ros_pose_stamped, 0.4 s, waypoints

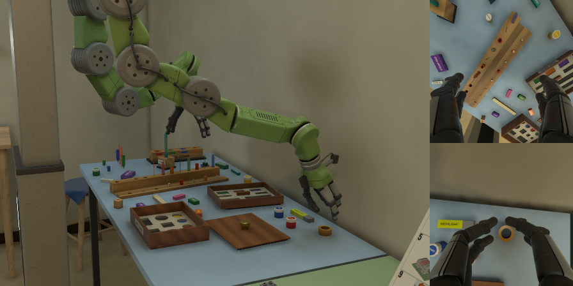R 653 -250 76, 42 5 -91, 13 -99 0, 12, tips 18 -13 147, 18 15 147, -18 50 147, -18 -23 147. L 437 329 209, 0 0 -100, 68 -73 0, 126, tips 18 74 147, 18 -74 147, -18 -74 147, -18 74 147. Base. Camera -194 -1405 572, 38 90 -21, 92 -39 1
right_pose: {position: {x: 0.6532, y: -0.2505, z: 0.0762}, orientation: {x: -0.974, y: -0.064, z: -0.216, w: 0.014}}
right_gripper: {position: 0.0117}
right_thumb: {thumb_x: 0.0184, thumb_y: -0.0132, thumb_z: 0.1465}
right_index: {index_x: 0.0184, index_y: 0.0145, index_z: 0.1470}
right_middle: {middle_x: -0.0184, middle_y: 0.0502, middle_z: 0.1467}
right_ring: {ring_x: -0.0184, ring_y: -0.0228, ring_z: 0.1467}
left_pose: {position: {x: 0.4366, y: 0.3286, z: 0.2086}, orientation: {x: -0.931, y: -0.366, z: 0.000, w: 0.000}}
left_gripper: {position: 0.1261}
left_thumb: {thumb_x: 0.0184, thumb_y: 0.0740, thumb_z: 0.1466}
left_index: {index_x: 0.0184, index_y: -0.0741, index_z: 0.1465}
left_middle: {middle_x: -0.0184, middle_y: -0.0741, middle_z: 0.1465}
left_ring: {ring_x: -0.0184, ring_y: 0.0741, ring_z: 0.1465}
base: {forward: 0.0000, left: 0.0000, turn_left: 0.000}

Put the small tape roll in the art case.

right_pose: {position: {x: 0.6524, y: -0.2499, z: 0.0653}, orientation: {x: -0.974, y: -0.064, z: -0.217, w: 0.014}}
right_gripper: {position: 0.0096}
right_thumb: {thumb_x: 0.0184, thumb_y: -0.0131, thumb_z: 0.1465}
right_index: {index_x: 0.0184, index_y: 0.0125, index_z: 0.1468}
right_middle: {middle_x: -0.0184, middle_y: 0.0506, middle_z: 0.1467}
right_ring: {ring_x: -0.0184, ring_y: -0.0226, ring_z: 0.1468}
left_pose: {position: {x: 0.4368, y: 0.3285, z: 0.2086}, orientation: {x: -0.931, y: -0.366, z: -0.001, w: 0.000}}
